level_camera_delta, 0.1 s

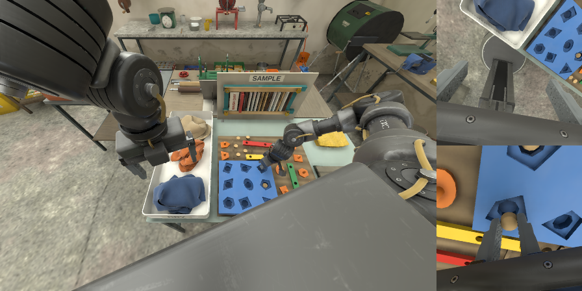R 254 717 380, -8 98 15, -88 0 -48, 23. L -118 309 166, 0 100 0, 93 0 38, 110. Camera 789, 0 81 59, 100 0 0

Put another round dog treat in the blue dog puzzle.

R500514500500500500498 L500500500
